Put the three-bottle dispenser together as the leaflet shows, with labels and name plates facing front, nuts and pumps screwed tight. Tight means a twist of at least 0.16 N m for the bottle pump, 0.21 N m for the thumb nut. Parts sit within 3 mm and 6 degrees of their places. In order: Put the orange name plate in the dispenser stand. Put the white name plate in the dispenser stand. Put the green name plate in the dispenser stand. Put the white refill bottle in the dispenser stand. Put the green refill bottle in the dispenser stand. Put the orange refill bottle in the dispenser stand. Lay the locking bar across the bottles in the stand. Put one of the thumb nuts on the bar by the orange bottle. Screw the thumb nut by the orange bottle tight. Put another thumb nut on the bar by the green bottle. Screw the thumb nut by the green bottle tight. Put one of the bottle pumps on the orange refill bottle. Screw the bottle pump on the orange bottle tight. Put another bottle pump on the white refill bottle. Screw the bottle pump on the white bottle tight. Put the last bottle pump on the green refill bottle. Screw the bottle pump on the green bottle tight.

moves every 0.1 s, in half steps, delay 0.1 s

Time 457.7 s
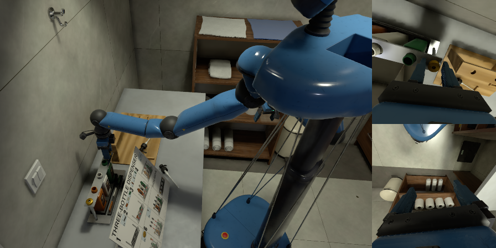C542 R617758548486597520403491477094e670711471 L410751472500600500496500600040e489691457

L532482536511464508500
L539494546514448511500
L543506549517438512503
L541514549518434511500
L536516545520434510504
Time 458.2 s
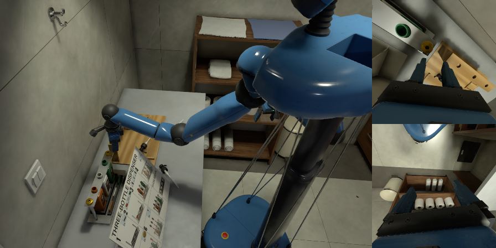C542 R617758548486597520403491477094e670711471 L418748482489599508459488591040e501704458

L533516542522434510500
L532516540523434507500
L531516538524434504500
L529516535526434503500
L529516535525434502500
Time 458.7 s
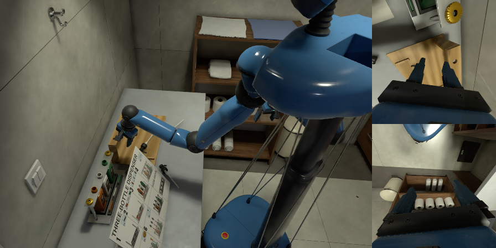C542 R617758548486597520403491477094e670711471 L428752493473595516416469544044e517714458

L529516535526434499500
L529516533528434498500
L529516533529436495500
L529518533529436491500
L530518532530436488500
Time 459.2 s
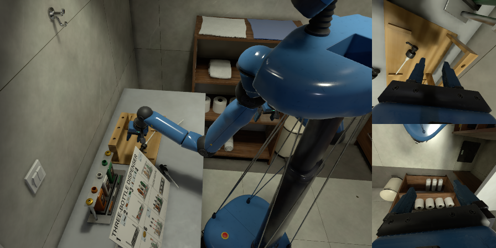C542 R617758548486597520403491477094e670711471 L435756502463591519407466485044e528719458

L530516532530438484500
L532518531529438482500
L533518533529440478500
L533518533529442473500
L533518533528442469500
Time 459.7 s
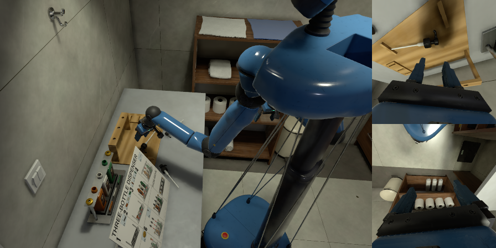C542 R617758548486597520403491477094e670711471 L445762512464591523436494423044e533721458

L534518535527444468500
L536518534527446463500
L538518533524448458500
L538518533521450455500
L537518536520450453500
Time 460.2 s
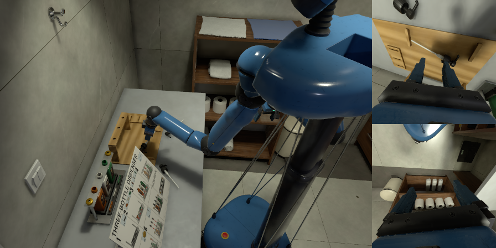C542 R617758548486597520403491477094e670711471 L454767521481593531488529405044e532720460

L538518535518454449500
L541518536517456446500
L541518536514458445500
L542516538510462442500
L543518540508466441500
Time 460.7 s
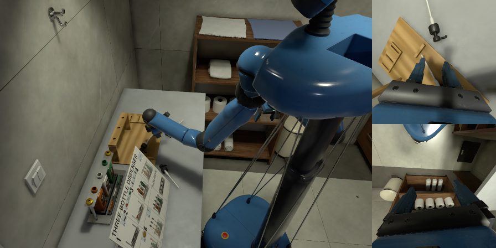C542 R617758548486597520403491477094e670711471 L465773532510589544546535418044e527717463

L543520540505468440500
L538518535502474448500
L530514530501482460500
L521512521501488473500
L515510513501494484500
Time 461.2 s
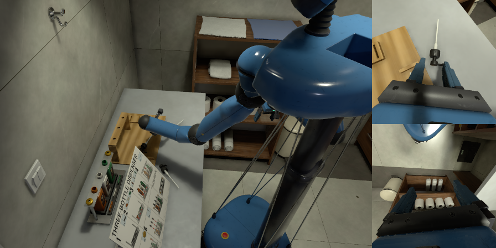C542 R617758548486597520403491477094e670711471 L476778542539574554577506436044e518712469

L507506506
hold
hold
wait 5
L504504505500498500500
L508510512
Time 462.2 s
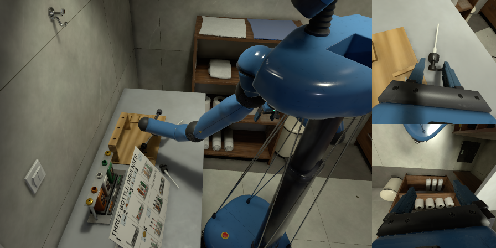C542 R617758548486597520403491477094e670711471 L478779544543571556579500439044e516710471

L513520518
L516526525501500497500
L517526523
L513520518
L510514511
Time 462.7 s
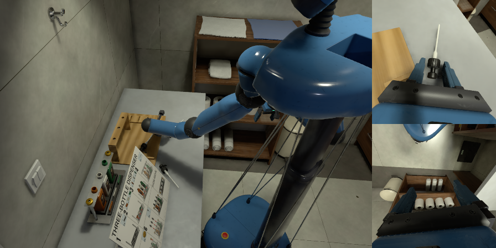C542 R617758548486597520403491477094e670711471 L481785549544570556579499439044e514707475

L505508506
hold
hold
L500500500500498500475
hold
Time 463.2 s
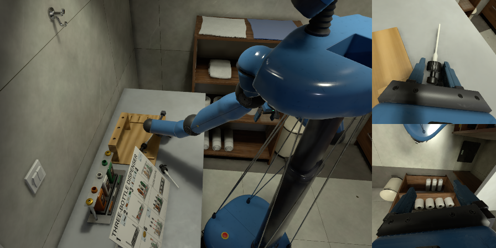C542 R617758548486597520403491477094e670711471 L483787551543570556579500439044e513706477

hold
hold
hold
hold
hold
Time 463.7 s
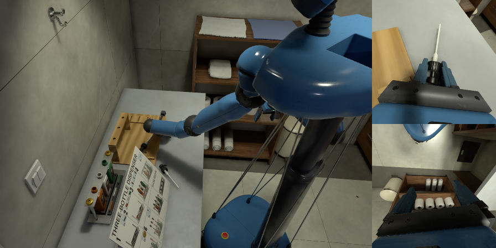C542 R617758548486597520403491477094e670711471 L482787551543570557580500440031e513706476

hold
L498488496
L493474490499500503500
L481464478495494509500
L471456465491490513500
L466446461487486519500
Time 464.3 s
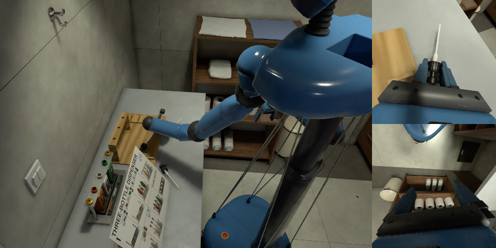C542 R617758548486597520403491477094e670711471 L479781547538574556582502442031e518711472

L462438461485480525500
L462430461485478529500
L466414470485476534500
L469400477486472540500
L470394474489472543500
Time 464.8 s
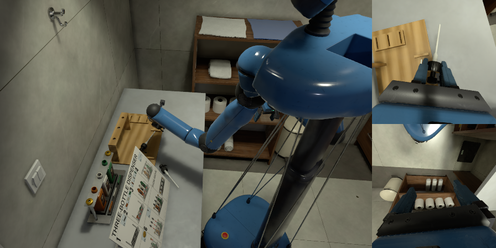C542 R617758548486597520403491477094e670711471 L470761537505587549589518459031e530719463

L469396466493474543500
L458412447495476542500
L445430424494478545500
L436442411493482543500
L433452403494486538500
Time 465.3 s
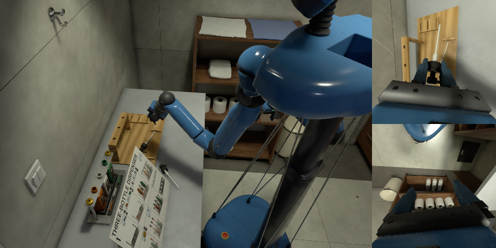C542 R617758548486597520403491477094e670711471 L458736521459582539582552477031e540723457

L432462397490490531500
L435468394484494523500
L437472393479494512500
L439476394476494500500
L440480391470492492500
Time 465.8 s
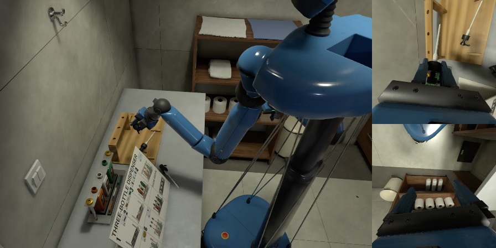C542 R617758548486597520403491477094e670711471 L442727495440575527571566476031e540724451

L442482390464490484500
L447482392460486477500
L450480393459482473500
L450480393459478473500
L453478394457476474500
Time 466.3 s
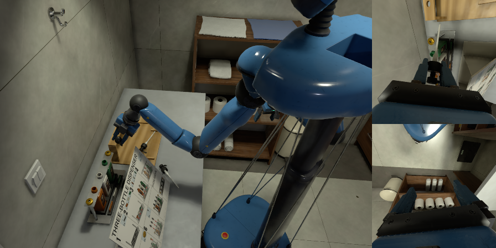C542 R617758548486597520403491477094e670711471 L426721462455589489586540467031e519716453

L454476398455474475500
L454476398454472477500
L454476396456470481500
L454476398457472485500
L459480413465478487500
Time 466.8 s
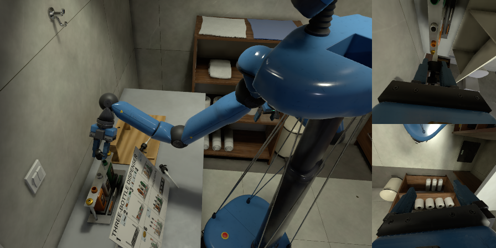C542 R617758548486597520403491477094e670711471 L414716433483582445598508482031e498701453

L465486430474484492500
L476496454482490495500
L488502475488496499500
L496502491
L499500498
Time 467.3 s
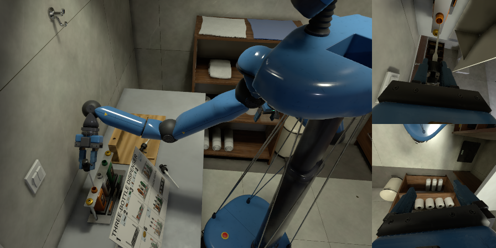C542 R617758548486597520403491477094e670711471 L407714418495571430600500493031e488691451

hold
hold
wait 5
L496504502502498499500
L495508503
L496514502502500499500
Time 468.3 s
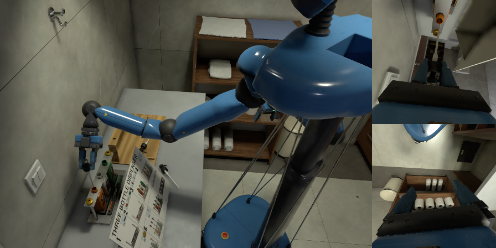C542 R617758548486597520403491477094e670711471 L407714419495571430600500493031e487690451

L500520500
L502532499
L500546500
L500558500
L500566500
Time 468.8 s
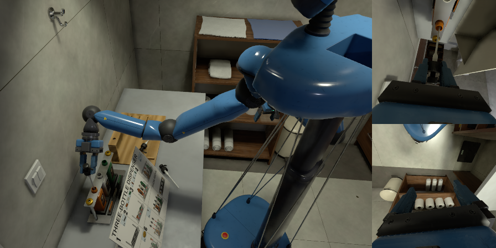C542 R617758548486597520403491477094e670711471 L406722419495572430600500493031e488691451

L500570500
L500568500
L501562502
L501552502
L500534500
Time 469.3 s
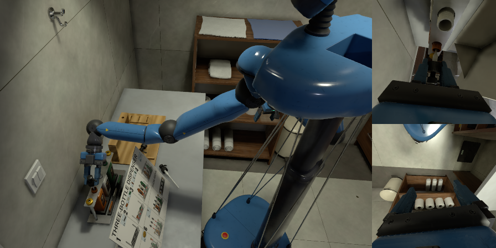C542 R617758548486597520403491477094e670711471 L406741419496571430600500493031e488691451

L500520500
L500508500
L500502500
hold
hold
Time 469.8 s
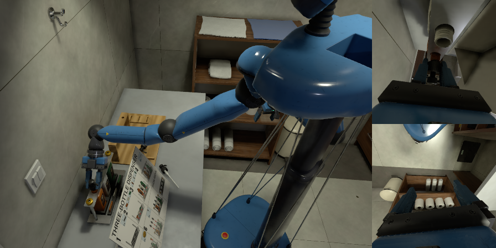C542 R617758548486597520403491477094e670711471 L406746419495572430600500493031e487691451

L500500500
L500502500
L500506500
L502508499
L502510499
L500512500
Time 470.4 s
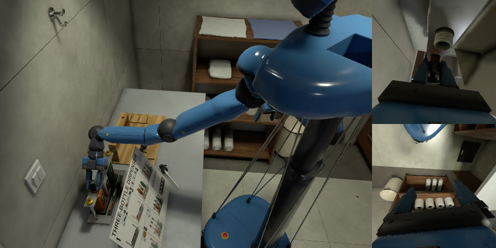C542 R617758548486597520403491477094e670711471 L406748419495572430600500493031e487690451

L500508500
hold
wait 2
L500502500500500500512
hold
hold
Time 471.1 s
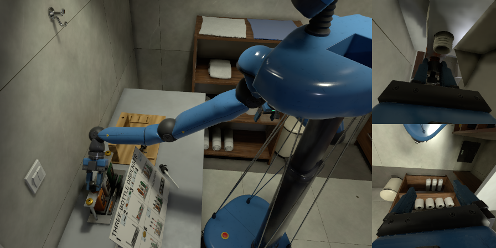C542 R617758548486597520403491477094e670711471 L406749419495571430600500493031e487690451

hold
hold
hold
L500498500504498500500
L501496502513494499500
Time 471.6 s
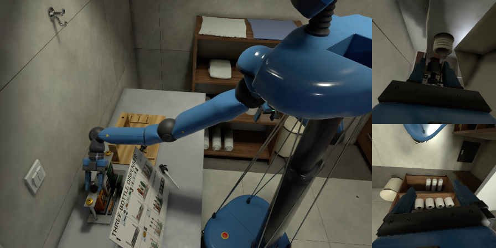C542 R617758548486597520403491477094e670711471 L406750419495572431600500493043e487690451

L501496502524488500500
L501498502540480501500
L501498502551474500500
L499496503553472504500
L499496503550468508500
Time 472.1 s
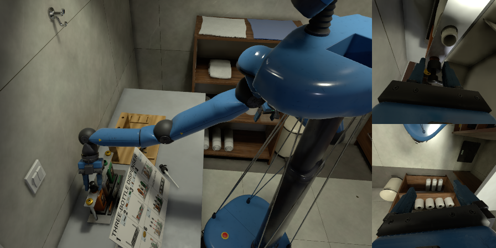C542 R617758548486597520403491477094e670711471 L407749419504591458599500511043e484686445

L501496502546464509500
L501496502541460512500
L501498502535456513500
L502498499524460509500
L500498500511470506500
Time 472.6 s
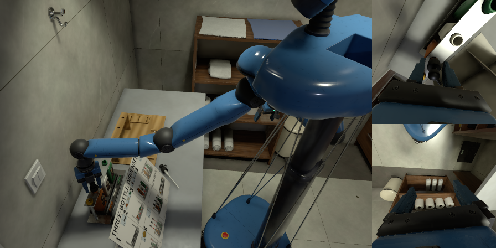C542 R617758548486597520403491477094e670711471 L407748420501600497589500546043e484686433

L498500501504482503476
hold
hold
L502500499500500500500
hold
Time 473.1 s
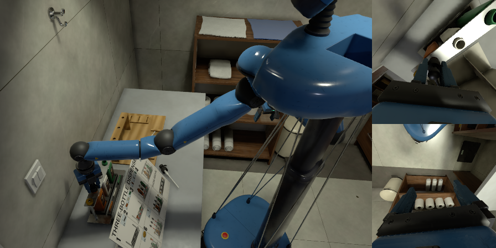C542 R617758548486597520403491477094e670711471 L406748420500600500583500556031e485687432

hold
hold
hold
L500500500500536500500
L500500500500574500500
L503500501499586498500
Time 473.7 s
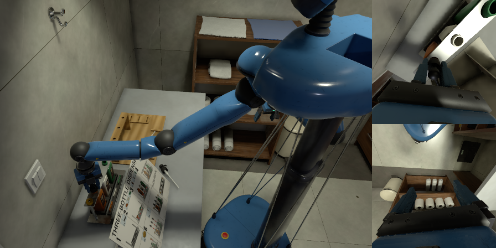C542 R617758548486597520403491477094e670711471 L406748420500600500592500539031e486688432

L500498500499580498500
L500498500499550498500
hold
hold
L502498499
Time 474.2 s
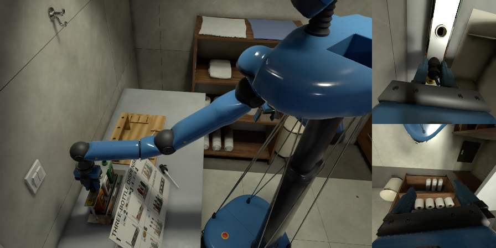C542 R617758548486597520403491477094e670711471 L406748420500600500600500493031e485687432

L502498499500494500500
L502500499500460500500
L502500499500422500500
L502498499500408500500
L502498499499406498500
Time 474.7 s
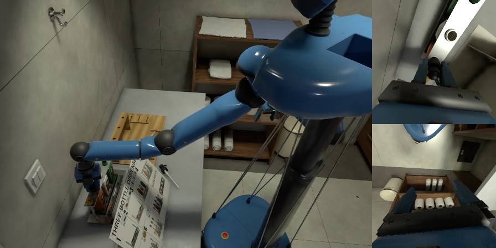C542 R617758548486597520403491477094e670711471 L406748420500600500595500533031e486688432

L501500502499404498500
L501500502500404500500
L502500499500406500500
L502500499500412500500
L500500500500444500500
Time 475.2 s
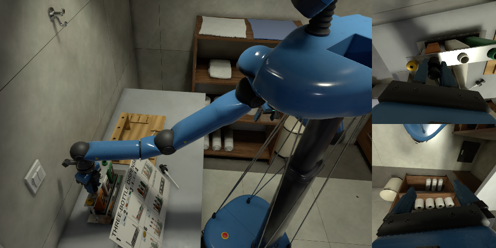C542 R617758548486597520403491477094e670711471 L407748420500600500533500594031e485687432

hold
hold
hold
L500500500500546500500
L500500500500592500500
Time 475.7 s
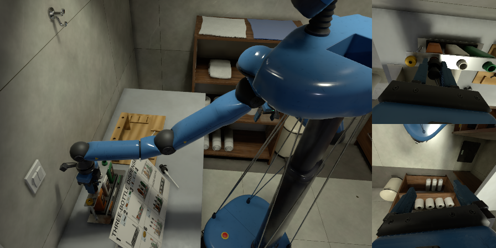C542 R617758548486597520403491477094e670711471 L406748420500600500522500598031e485687432

L500500500500606500500
L500500500502606499500
L501500502502606499500
L503500501502608499500
L503500501500608500500
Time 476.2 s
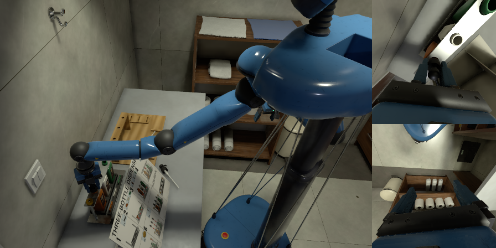C542 R617758548486597520403491477094e670711471 L406748420500600500594500533031e485687432

L502500499499606498500
L500500500499606498500
L500500500501608497500
L502500499501608497500
L502500499500606500500
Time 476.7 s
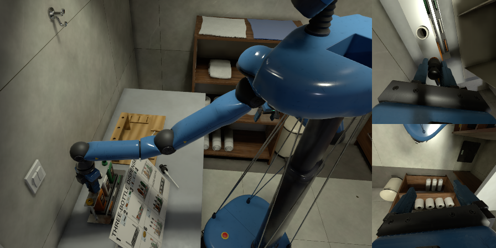C542 R617758548486597520403491477094e670711471 L406748420500600500583500444031e485687432

L502500499500606500500
L500500500500608500500
L500500500500608500500
L500500500500608500500
L500500500500606500500
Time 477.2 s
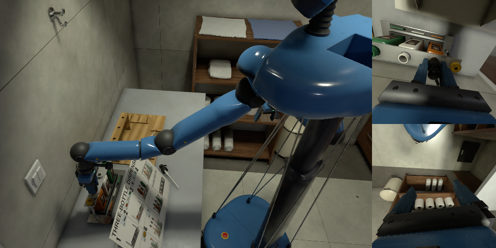C542 R617758548486597520403491477094e670711471 L407749420500600500485500401031e486687432

L500500500500608500500
L500500500500608500500
L500500500500606500500
L500500500500606500500
L501500502500608500500
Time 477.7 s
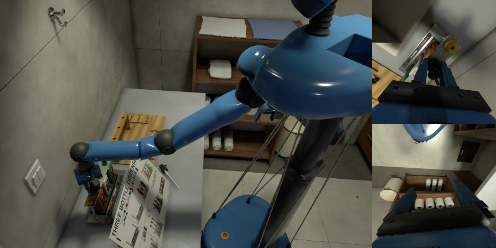C542 R617758548486597520403491477094e670711471 L407749420500600500412500452031e485687432

L501500502500608500500
L500500500500608500500
L500500500502608499500
L500500500502606499500
L501500502500606500500
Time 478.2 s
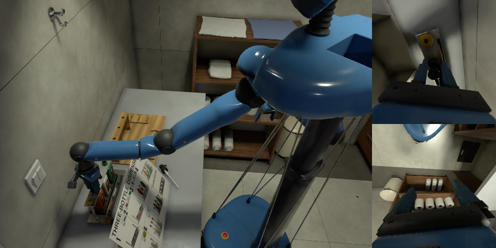C542 R617758548486597520403491477094e670711471 L406749420501600500420501560031e485687432

L501500502501600502519
L500500500502562499500
L500500500502520499500
hold
hold
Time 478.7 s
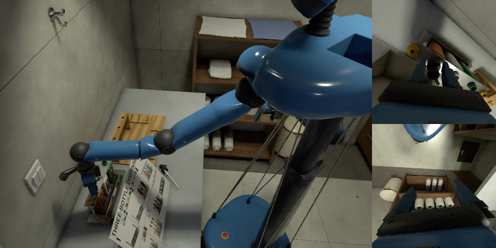C542 R617758548486597520403491477094e670711471 L406749420500600500466500594048e485687432

L500498500500500500500
L500496500500500500516
L500488500
L500482500500500500519
L500486500
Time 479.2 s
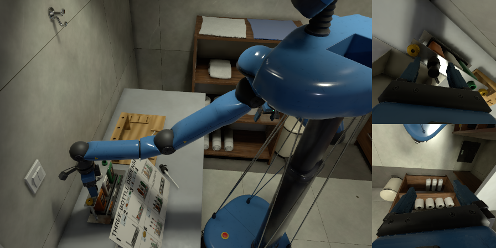C542 R617758548486597520403491477094e670711471 L406747420500600500466500594073e485687432

hold
hold
L500500500500492500500
L500500500500456500500
L500500500500416500500
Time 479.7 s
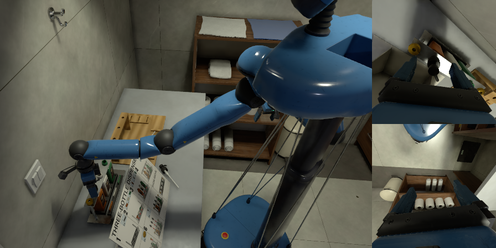C542 R617758548486597520403491477094e670711471 L406746420500600500459500591083e485687432

L500498500500400500500
L502498499500398500500
L502500499498396501500
L500500500498396501500
L501500502500396500500
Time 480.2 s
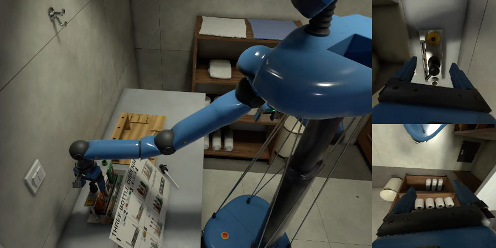C542 R617758548486597520403491477094e670711471 L406746420500600500402500519083e486687432

L500500500500396500500
L500500500500396500500
L500498500500396500500
L500498500500396500500
L500500500500398500500
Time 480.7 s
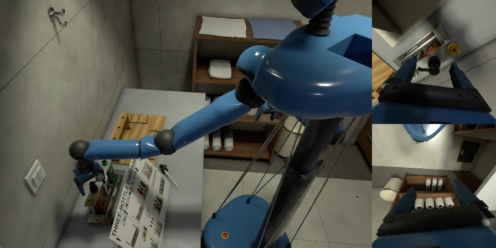C542 R617758548486597520403491477094e670711471 L406746420500600500431500428083e485687432

L500500500500398500500
L500498500500396500500
L500498500500396500500
L502502499500396500460
L502510499500396500500
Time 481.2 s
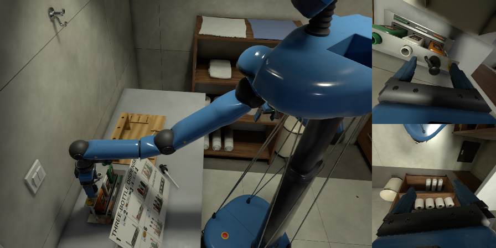C542 R617758548486597520403491477094e670711471 L406746420500600500523500403083e485687432

L500518500500404500460
L500514500500440500500
hold
L500500500500498500460
L501498502500500500463
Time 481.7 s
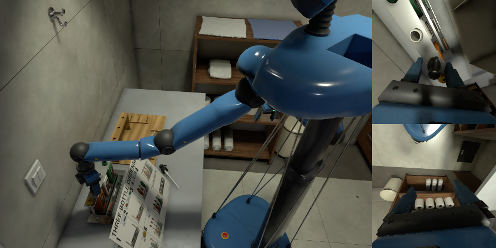C542 R617758548486597520403491477094e670711471 L406749420500600500572500430049e485687432

hold
hold
hold
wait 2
L500500500500544500500
L500500500500590500500
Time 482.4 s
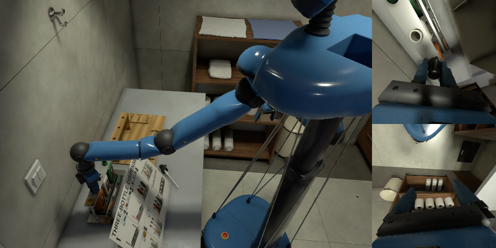C542 R617758548486597520403491477094e670711471 L406749420500600500569500427031e485687432

L500500500500604500500
L500500500500604500500
L500500500502604499500
L500500500502604499500
L500500500500604500500
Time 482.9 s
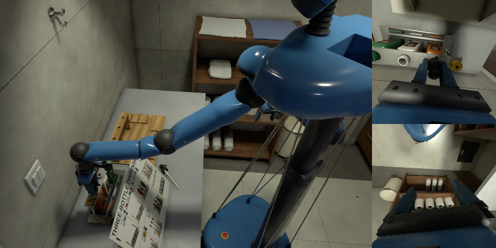C542 R617758548486597520403491477094e670711471 L406749420501600500477500403031e485687432

L501500502500604500500
L501500502502604499500
L500500500502604499500
L500500500502604499500
L501500502502602499500
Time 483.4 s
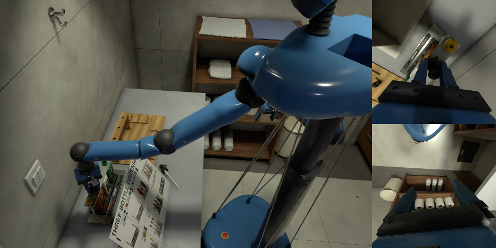C542 R617758548486597520403491477094e670711471 L406749420500600500406500467031e485687432

L503500501500604500500
L503500501500604500500
L500500500502604499500
L500500500502604499500
L500500500500604500500
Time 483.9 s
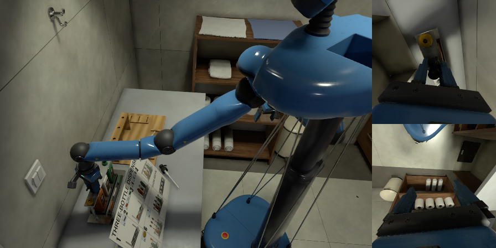C542 R617758548486597520403491477094e670711471 L406749420500600500421500561031e485687432

L500500500500596500519
L500500500500560500500
hold
hold
L500498500500500500500
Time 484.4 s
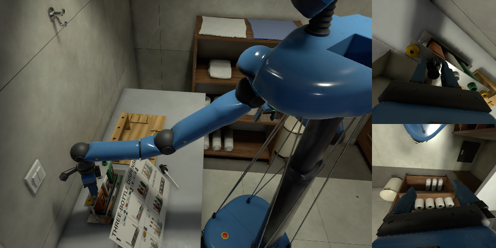C542 R617758548486597520403491477094e670711471 L406750420500600500466500594045e485687432

hold
L500498500500500500516
L500488500
L502480499500500500519
L502486499
